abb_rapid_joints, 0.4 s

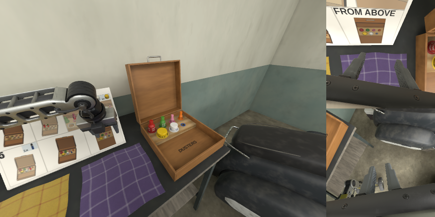R joints 120 87 -84 128 -79 102 43, 338 -340 268, 35 1 -94, 1 -100 -1, 22. L joints 90 77 -84 128 -107 91 84, 397 330 142, 32 17 -93, 55 -84 3, 64. Torso joints 354. Base. Head 15 30. Camera 128 23 452, 84 22 -50, 25 -97 0
T_ROB_R: MoveAbsJ [120.1,86.6,-84.1,128.0,-79.1,101.5,42.6], vmax, fine, tool0;
T_ROB_R: g_MoveTo 21.6;
T_ROB_L: MoveAbsJ [90.3,76.8,-84.0,128.5,-106.9,91.0,84.3], vmax, fine, tool0;
T_ROB_L: g_MoveTo 63.7;
Set_torso [354.2];
Set_base [0.0,0.0,0.0];
Set_head [14.6,30.2];

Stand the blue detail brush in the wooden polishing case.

T_ROB_R: MoveAbsJ [120.1,86.6,-84.1,128.1,-79.2,101.6,42.7], vmax, fine, tool0;
T_ROB_L: MoveAbsJ [85.2,101.5,-85.9,137.8,-108.9,78.6,67.5], vmax, fine, tool0;
